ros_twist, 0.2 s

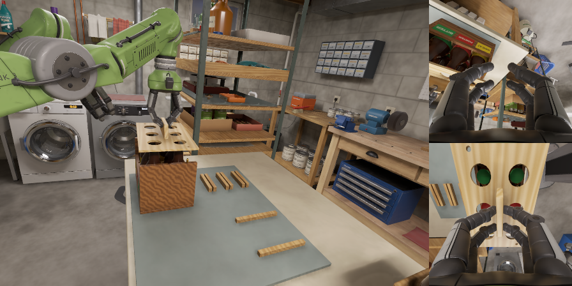R 484 37 248, 0 0 -100, -98 20 0, 5, tips 18 -11 146, 18 10 146, -18 9 146, -18 -13 146. L 341 189 240, 44 0 -90, -21 97 -10, 23, tips 19 20 146, 18 -20 147, -18 -20 146, -18 20 146. Base. Camera 242 -576 431, 55 76 -34, 83 -55 11

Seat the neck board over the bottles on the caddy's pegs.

right_twist: {linear: {x: -0.001, y: 0.004, z: -0.005}, angular: {x: 0.02, y: -0.01, z: 0.04}}
right_gripper: {position: 0.000}
right_thumb: {thumb_x: 0.000, thumb_y: 0.000, thumb_z: 0.000}
right_index: {index_x: 0.000, index_y: 0.000, index_z: 0.000}
right_middle: {middle_x: 0.000, middle_y: 0.000, middle_z: 0.000}
right_ring: {ring_x: 0.000, ring_y: 0.000, ring_z: 0.000}
left_twist: {linear: {x: 0.000, y: 0.000, z: 0.000}, angular: {x: 0.00, y: 0.00, z: 0.00}}
left_gripper: {position: 0.023}
left_thumb: {thumb_x: 0.000, thumb_y: 0.000, thumb_z: 0.000}
left_index: {index_x: 0.000, index_y: 0.000, index_z: 0.000}
left_middle: {middle_x: 0.000, middle_y: 0.000, middle_z: 0.000}
left_ring: {ring_x: 0.000, ring_y: 0.000, ring_z: 0.000}
cmd_vel: {linear: {x: 0.000, y: 0.000}, angular: {z: 0.00}}
